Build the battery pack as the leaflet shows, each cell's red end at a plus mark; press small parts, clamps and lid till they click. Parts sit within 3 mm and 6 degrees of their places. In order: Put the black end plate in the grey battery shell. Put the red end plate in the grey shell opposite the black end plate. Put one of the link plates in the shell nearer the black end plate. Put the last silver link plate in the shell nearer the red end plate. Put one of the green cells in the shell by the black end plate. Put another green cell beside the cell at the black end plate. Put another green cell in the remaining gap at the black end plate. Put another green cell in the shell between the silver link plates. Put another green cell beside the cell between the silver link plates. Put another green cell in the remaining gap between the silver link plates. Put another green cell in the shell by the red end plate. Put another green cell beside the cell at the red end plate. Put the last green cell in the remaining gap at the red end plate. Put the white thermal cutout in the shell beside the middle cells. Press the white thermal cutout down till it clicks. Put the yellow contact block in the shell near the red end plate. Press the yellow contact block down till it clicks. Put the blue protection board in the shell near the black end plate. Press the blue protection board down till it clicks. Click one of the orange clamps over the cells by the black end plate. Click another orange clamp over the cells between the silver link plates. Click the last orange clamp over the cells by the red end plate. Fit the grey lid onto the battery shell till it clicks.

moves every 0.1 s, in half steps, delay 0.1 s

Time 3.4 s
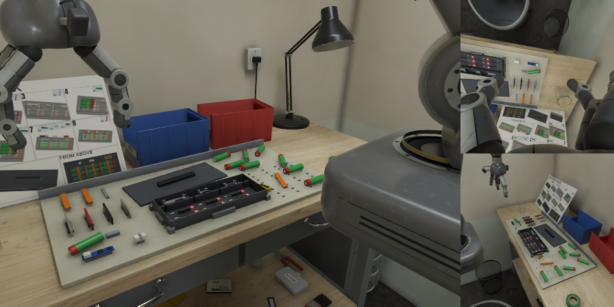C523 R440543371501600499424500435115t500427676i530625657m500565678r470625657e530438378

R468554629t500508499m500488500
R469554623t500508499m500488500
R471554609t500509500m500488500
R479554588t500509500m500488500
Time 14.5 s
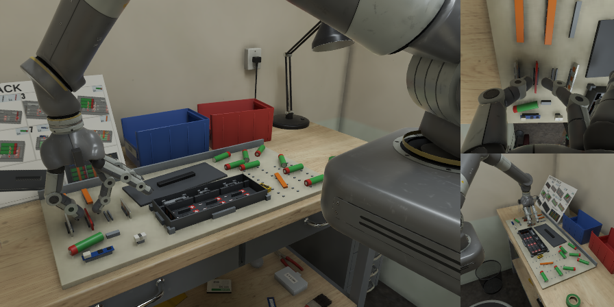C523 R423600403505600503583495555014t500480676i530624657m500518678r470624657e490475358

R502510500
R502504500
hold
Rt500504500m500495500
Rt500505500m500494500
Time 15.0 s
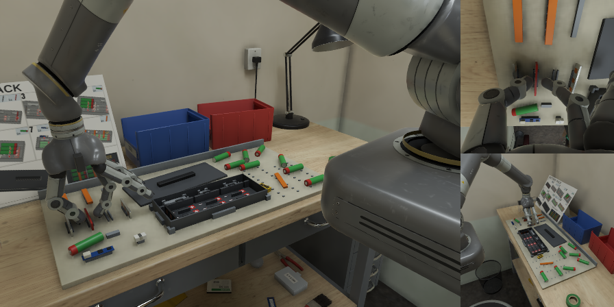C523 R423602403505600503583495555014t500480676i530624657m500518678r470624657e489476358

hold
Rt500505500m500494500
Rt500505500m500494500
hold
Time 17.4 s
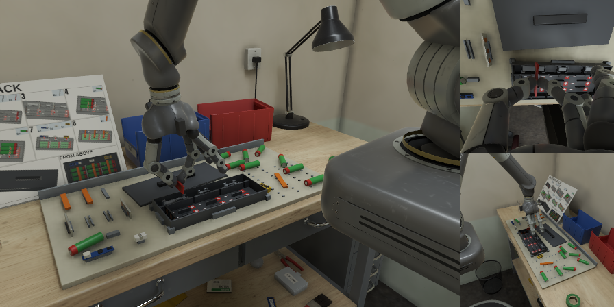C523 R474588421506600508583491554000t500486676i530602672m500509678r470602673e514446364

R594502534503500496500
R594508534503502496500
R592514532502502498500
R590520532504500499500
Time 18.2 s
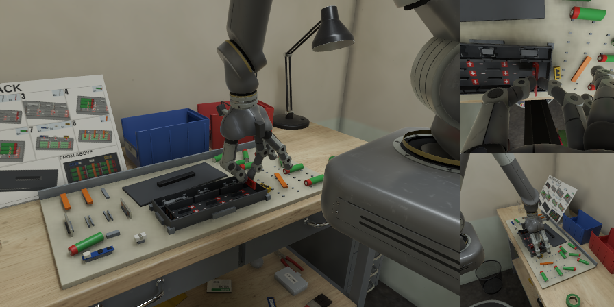C523 R511594434507599511583488554000t500486676i530602672m500509678r470602673e523441376

hold
R500500500
hold
R500502500
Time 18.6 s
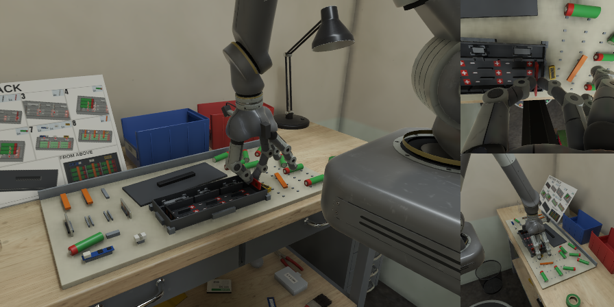C523 R512594434508599511583487554000t500486676i530602672m500509678r470602673e523442376

R500506502500500498500
R497510504
R497510504
R500508502
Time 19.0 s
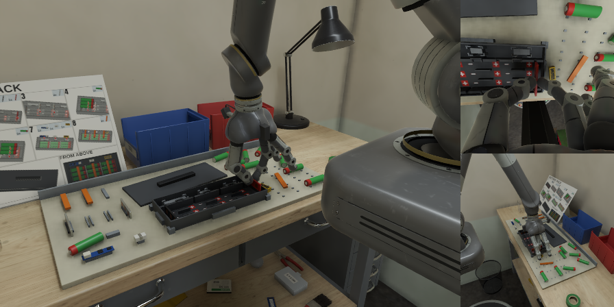C523 R512595435509599511583486554000t500486676i530602672m500509678r470602673e521443377

R500508498
R500508498
R501506496503500496500
R501502496505500495500
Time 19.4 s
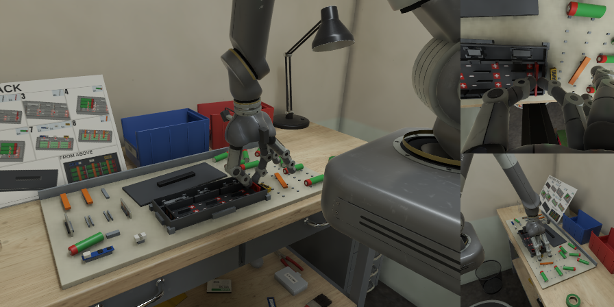C523 R512597435509599512583486554000t500486676i530602672m500509678r470602673e520444378

R499502496501500492500
R496502499498500488500t500504499m500495498
R496504501500500488500t500501500m500498500
R496504501501500490500t500499500m500501500
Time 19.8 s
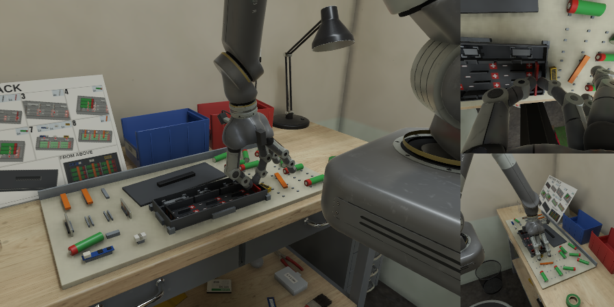C523 R511598434516598512582480554000t500486676i530602672m500509678r470602673e514448373

R498502500501500494500t500498500m500502500
R498500500t500500499m500500499
Rt500499500m500501500
R500500500t500497500m500503500
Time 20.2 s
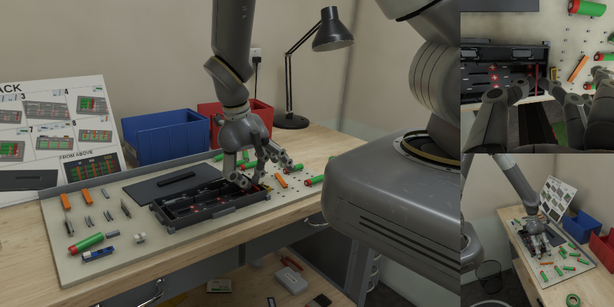C523 R511598434520597513581476553003t500485676i530602672m500511678r470602673e512449371

Rt500497500
Rt500498500i500501499m500503500r500501499
Rt500501500m500503500
hold
Ri500501500r500501500
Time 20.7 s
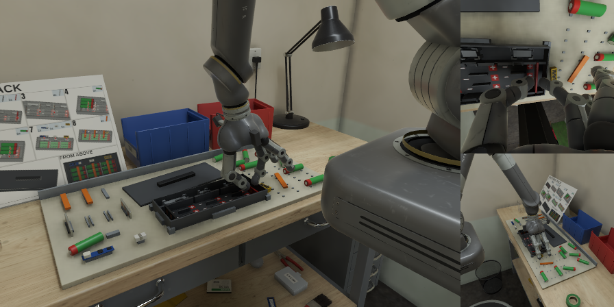C523 R511598434520597513581476553006t500484676i530604672m500513678r470604672e512449371

Rm500503501
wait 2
R502494500
R498486500t500497500i500504498m500506501r500504498
R484476496i500512492m500504500r500512492
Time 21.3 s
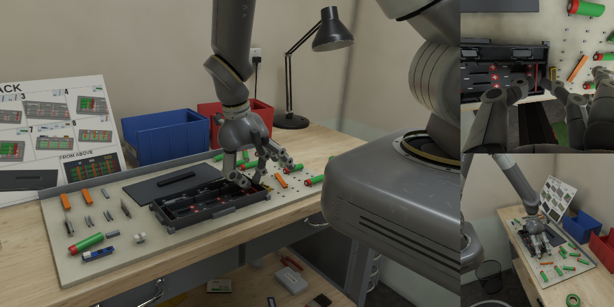C523 R511597434520597513581476553008t500484676i530604672m500515678r470604672e512449371

R463470488t500497500i500515490m500502500r500515490
R432468482498500502500i500514490r500514490
R405472474497500504500i500509492m500499500r500510492
R389484469497500504500i500505495
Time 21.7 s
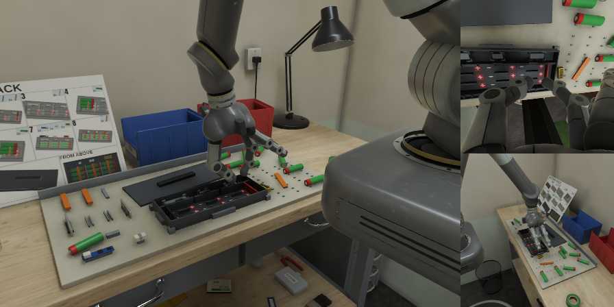C523 R500591431518598512582478553014t500481676i530620661m500518678r470620661e513447366

R384494466497500504500i500504497r500503497
R384500466495500503500i500503497r500503497
R385502469495500505500i500505496r500504497
R385510469497500506500
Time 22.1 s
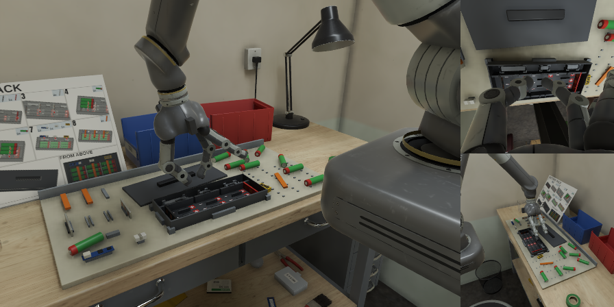C523 R471589423516598510582481553014t500481676i530623658m500518678r470622660e505454359

R386520467497500506500r500503497
R390528467497500506500r500501499
R397530472497500506500
R424522480
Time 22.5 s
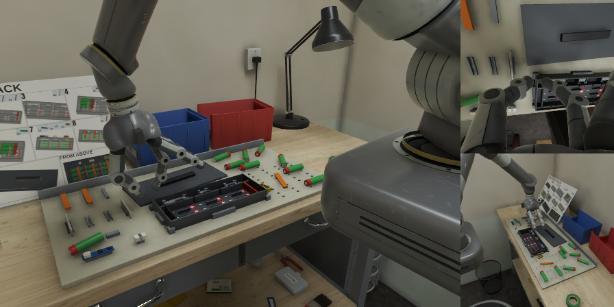C523 R446595416514599508583484554014t500481676i530625657m500518678r470625657e495466358

R453514487499500504500
R479506495
R496500499499500504500
R502500502
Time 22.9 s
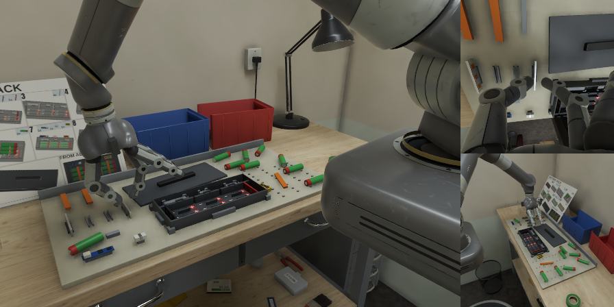C523 R440597414512599507583486554013t500481676i530625657m500518678r470625657e493469358

hold
R500500500
hold
R500502500
R500508500
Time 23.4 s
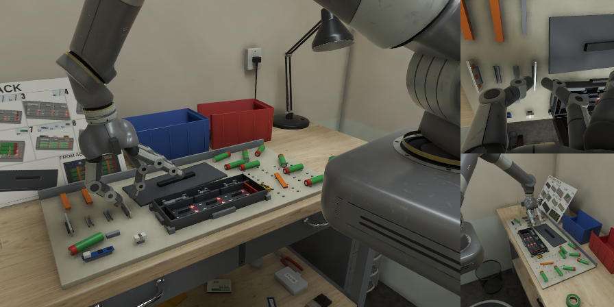C523 R440597414511599507583487554013t500481676i530625657m500518678r470625657e493469358

R500516500
R500522500
R500520500
R500514500
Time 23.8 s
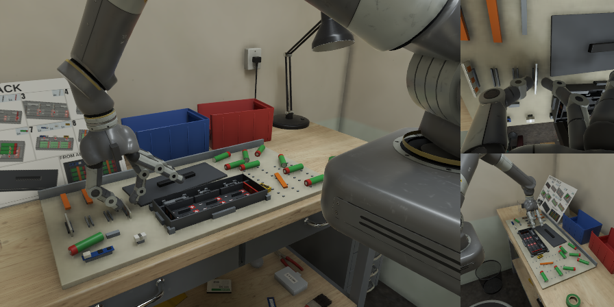C523 R440601414512599507583486554013t500481676i530625657m500518678r470625657e492472358

R500508500
hold
hold
Rt500504500m500495500
Rt500505500m500494500
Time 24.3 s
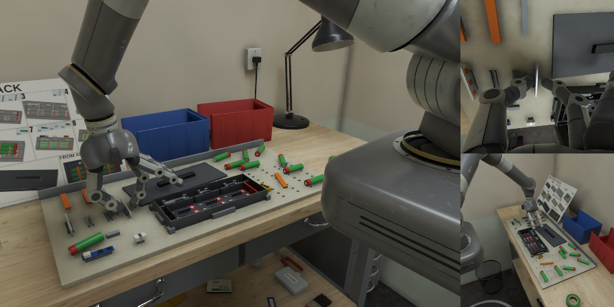C523 R440602414511599507583487554013t500481676i530625657m500518678r470625657e491472359

Rt500505500m500494500
Rt500505500m500494500
Rt500505500m500494500
Rt500502500m500498499
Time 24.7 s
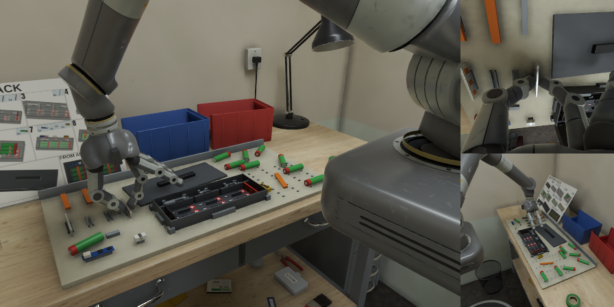C523 R440602414511599507583487554002t500486676i530625657m500511679r470625657e491472359

Rt500502498i500498502m500495497r500498502
Rt500504498i500494505m500492496r500493506
Ri500493506
R500494500t500505498i500493506r500492506
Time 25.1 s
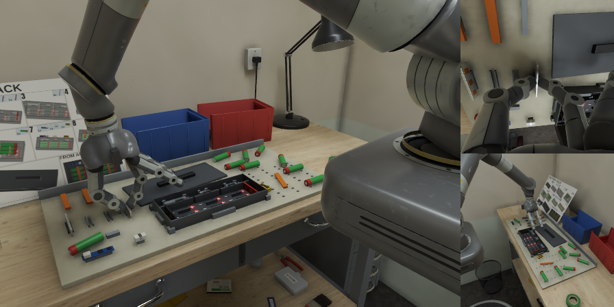C523 R440602414511599507583487554000t500486676i530621660m500510678r470621660e491472359

R500490500i500492506r500492506
R502486500i500493505r500492506
R504480501r500492505
R516470500i500495503r500493504
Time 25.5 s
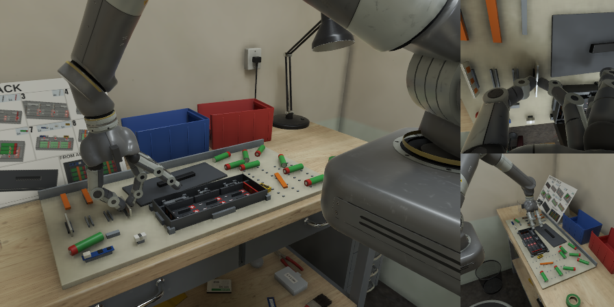C523 R440600414511599507583487554000t500487676i530612667m500510678r470612667e493470358

R534462501i500495503r500495503
R562462503502500500500i500494503r500495503
R589468503i500495503
R605484502502500502500i500495503
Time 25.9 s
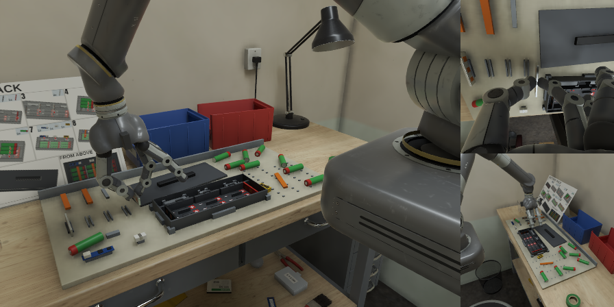C523 R450592414511599508583486554000t500487676i530606670m500510678r470605671e501459356

R609502502504500503500
R607512504
R596516504502500500500
R572514503
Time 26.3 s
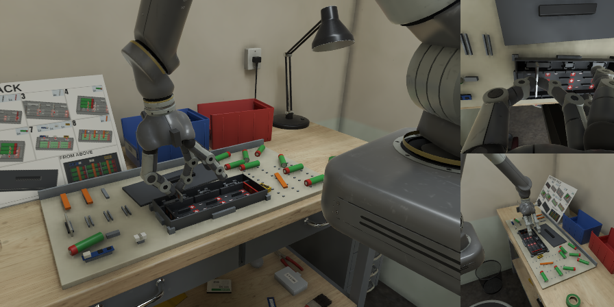C523 R471592415509599510583487554000t500487676i530603673m500510678r470603672e508451357

R546508501502500498500
R520504499
hold
hold
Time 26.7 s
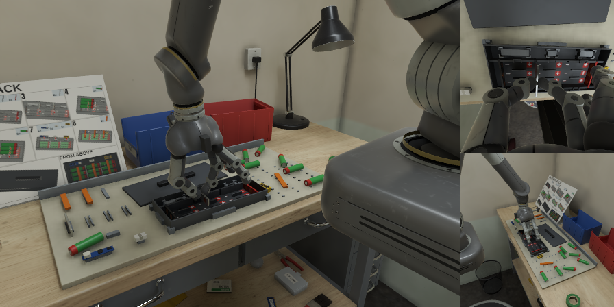C523 R482594415508599511583487553000t500487676i530602673m500510678r470603672e512448358

hold
R500506500
R498512502
R498512502
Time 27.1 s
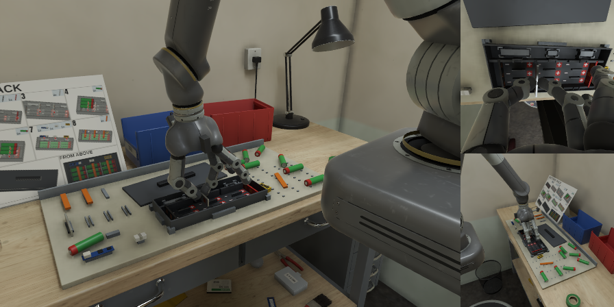C523 R482595415509599511583486553000t500487676i530602673m500510678r470603672e511449358

R500508500
R502506500502500502500
R502506500
R502504498
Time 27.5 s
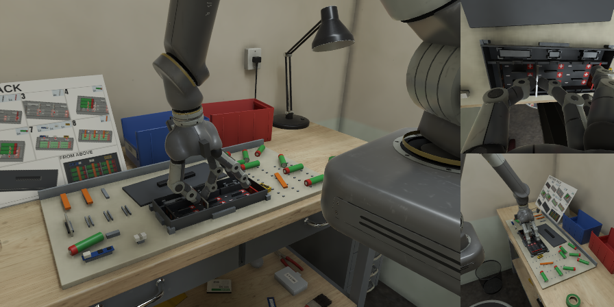C523 R482597415508599512584487553000t500487676i530602673m500510678r470603672e510450358

R501504496
R500502498496500497500
R500502502493500495500
R499508504e493506521
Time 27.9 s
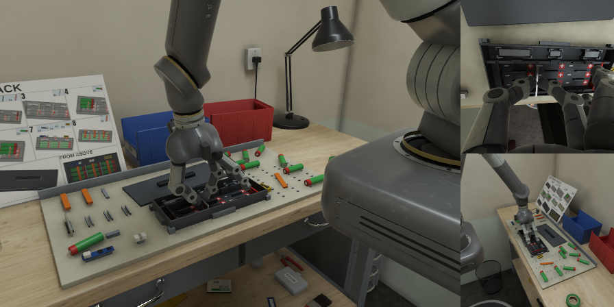C523 R482598415509599510583487554000t500487676i530602673m500510678r470603672e509450360

R498510502496500497500t500503499m500495498e493506517
R500510502t500501500m500498500e492508511
R500510500t500499500m500501500e493508505
R500506502t500498500m500502500e495504503
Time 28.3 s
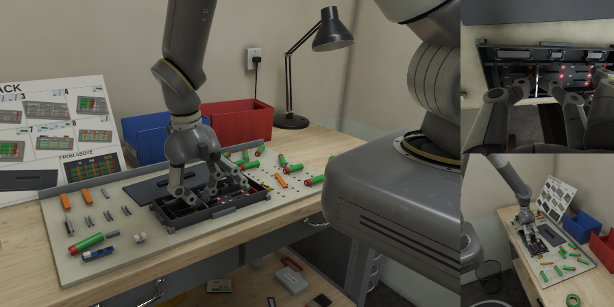C523 R482600415511599508583486554001t500486676i530602673m500510679r470603672e507452362

Rt500496500m500503500e500502502
Rt500497500
Rt500498500i500504498m500503500r500504498
Ri500513492r500512492
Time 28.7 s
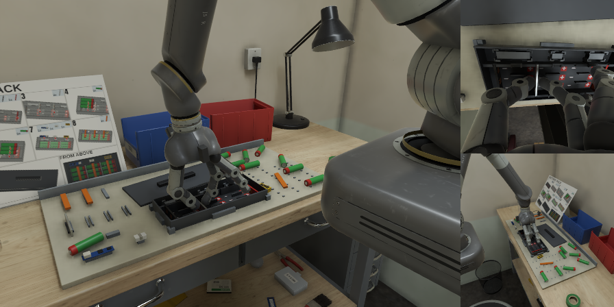C523 R482601415511599508583486554007t500483676i530602673m500513679r470603672e507452362

Ri500516489r500516489
Ri500514490r500515489
Ri500511492r500511492
Ri500507494r500506495
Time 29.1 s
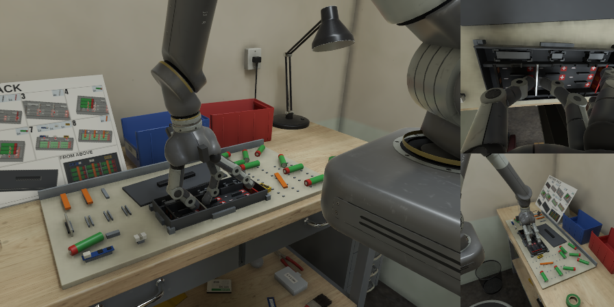C523 R482601415511599508583486554009t500483676i530617663m500515678r470618663e507452362

Rr500503497
R500498500i500502498
R500492500i500504496
R498484500t500497500m500503500r500501499
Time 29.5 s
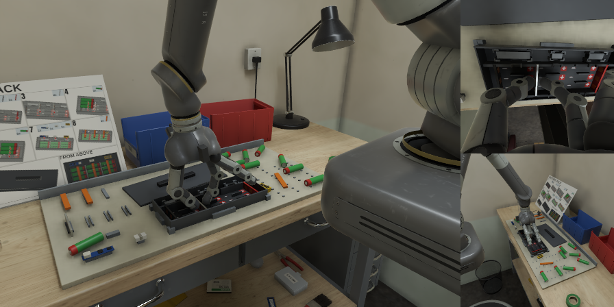C523 R482600415511599508583486554009t500483676i530621660m500515678r470624658e508452362

R484472496
R467462491498500500500t500498500i500503497
R436460482498500502500
R412466477498500502500
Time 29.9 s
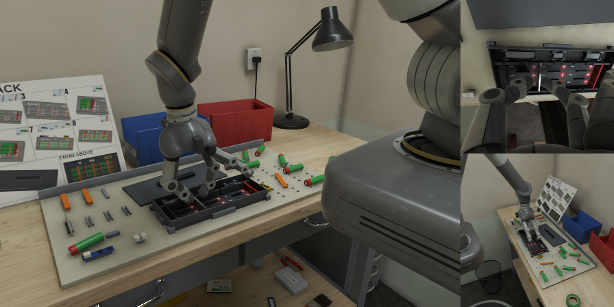C523 R476594414511599507583487554014t500481676i530621660m500518678r470624657e510450359

R397480472498500502500i500503497
R391492471497500504500
R391500471497500504500
R393502474497500504500i500503497
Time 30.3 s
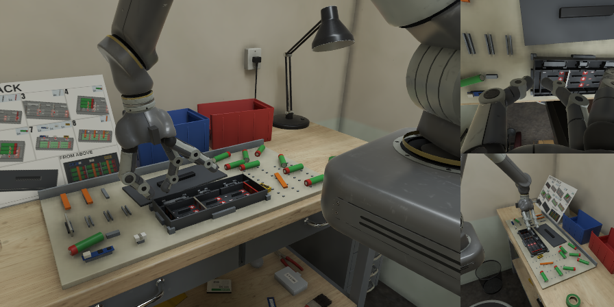C523 R453590408509599506584489554014t500480676i530620661m500518678r470624657e503457355

R393510472497500504500
R393520472497500506500i500503497
R397528474497500506500i500503497
R404528477i500506494
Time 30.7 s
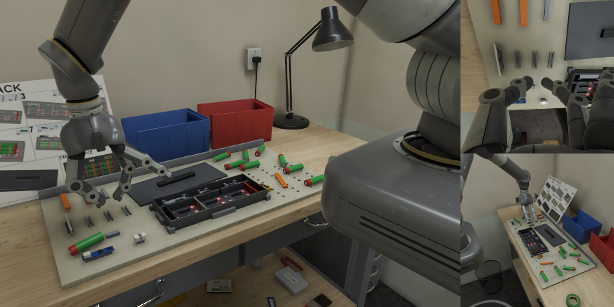C523 R432592402508600504584491554014t500480676i530618663m500518678r470624657e495467355

R430522483497500504500
R455514489
R480506497
R496502499
